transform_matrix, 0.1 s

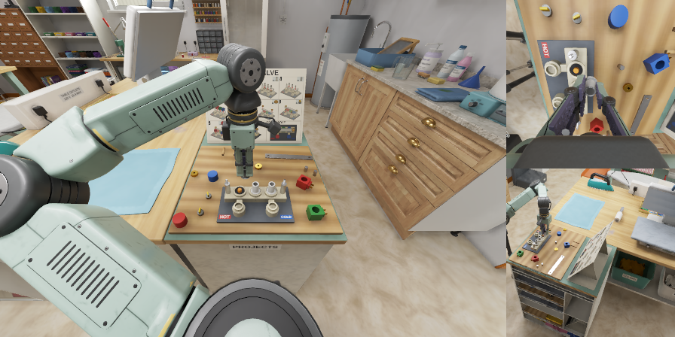R 587 22 114, 1 0 -100, 100 0 1, 17. Base. Head 0 43. Camera 239 0 434, 73 0 -68, 0 -100 0
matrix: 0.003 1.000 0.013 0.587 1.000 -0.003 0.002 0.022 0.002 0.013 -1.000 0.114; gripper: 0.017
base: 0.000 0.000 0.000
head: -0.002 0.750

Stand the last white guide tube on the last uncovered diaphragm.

matrix: 0.004 1.000 0.001 0.562 1.000 -0.004 0.004 0.036 0.004 0.001 -1.000 0.101; gripper: 0.001
head: -0.003 0.750
